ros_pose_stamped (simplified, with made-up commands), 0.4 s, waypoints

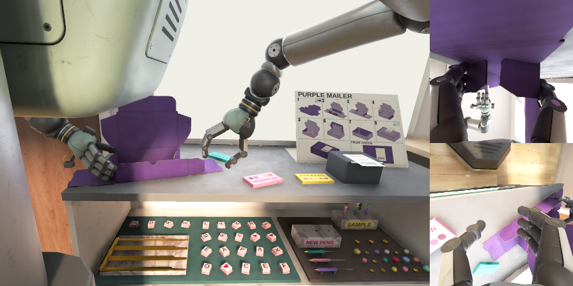R 446 -205 813, -2 49 -87, -4 87 49, 58, tips 0 -39 145, 23 37 147, 0 37 147, -23 37 146. L 521 106 757, 3 -83 -56, 100 2 2, 124, tips 0 73 144, 23 -63 148, 0 -69 147, -23 -74 145. Base. Camera -163 -166 1029, 96 -4 -28, -4 -100 4
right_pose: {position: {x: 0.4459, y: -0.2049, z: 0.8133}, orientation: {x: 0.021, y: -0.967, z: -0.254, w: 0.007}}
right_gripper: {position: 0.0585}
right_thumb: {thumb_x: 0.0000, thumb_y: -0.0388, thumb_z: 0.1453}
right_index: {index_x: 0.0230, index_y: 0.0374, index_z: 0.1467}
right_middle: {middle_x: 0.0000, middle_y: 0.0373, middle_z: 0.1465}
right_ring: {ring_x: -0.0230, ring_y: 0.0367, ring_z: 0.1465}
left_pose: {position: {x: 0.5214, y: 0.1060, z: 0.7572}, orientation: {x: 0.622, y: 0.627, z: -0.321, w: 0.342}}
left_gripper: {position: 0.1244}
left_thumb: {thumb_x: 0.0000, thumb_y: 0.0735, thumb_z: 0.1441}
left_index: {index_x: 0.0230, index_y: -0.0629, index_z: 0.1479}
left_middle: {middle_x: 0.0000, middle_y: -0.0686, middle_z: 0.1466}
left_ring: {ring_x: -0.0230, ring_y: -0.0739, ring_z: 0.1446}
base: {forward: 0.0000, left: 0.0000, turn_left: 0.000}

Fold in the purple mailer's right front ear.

right_pose: {position: {x: 0.4477, y: -0.1995, z: 0.8160}, orientation: {x: 0.054, y: -0.967, z: -0.249, w: 0.006}}
right_gripper: {position: 0.0538}
right_thumb: {thumb_x: 0.0000, thumb_y: -0.0348, thumb_z: 0.1453}
right_index: {index_x: 0.0230, index_y: 0.0334, index_z: 0.1467}
right_middle: {middle_x: 0.0000, middle_y: 0.0343, middle_z: 0.1465}
right_ring: {ring_x: -0.0230, ring_y: 0.0337, ring_z: 0.1465}
left_pose: {position: {x: 0.5200, y: 0.1060, z: 0.7547}, orientation: {x: 0.622, y: 0.627, z: -0.320, w: 0.342}}
left_gripper: {position: 0.1088}
left_thumb: {thumb_x: 0.0000, thumb_y: 0.0633, thumb_z: 0.1476}
left_index: {index_x: 0.0230, index_y: -0.0577, index_z: 0.1494}
left_middle: {middle_x: 0.0000, middle_y: -0.0652, middle_z: 0.1477}
left_ring: {ring_x: -0.0230, ring_y: -0.0637, ring_z: 0.1479}
base: {forward: -0.0001, left: -0.0002, turn_left: 0.000}
